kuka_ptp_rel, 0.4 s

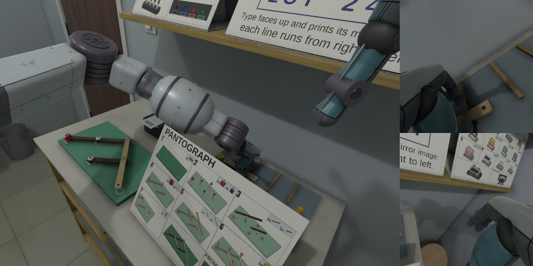R joints 149 38 -81 117 -92 115 -78, 590 -99 522, 0 -1 -100, 87 -50 0, 119, tips 21 -14 152, 30 130 154, 6 130 155. L joints 119 45 -114 96 48 -57 85, 834 237 17, 0 0 -100, -97 -25 0, 5, tips 24 -38 133, 27 -73 135, 9 -54 87. Torso joints 435. Base. Camera 334 -136 609, 48 66 -58, 83 -56 6

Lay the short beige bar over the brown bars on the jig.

L: PTP_REL {A1 0.56, A2 0.29, A3 0.35, A4 0.45, A5 0.60, A6 -0.54, A7 -0.53}
L: GRIP(0.0)
L: SET_middle({middle_x 0.0, middle_y -0.2, middle_z -4.5})
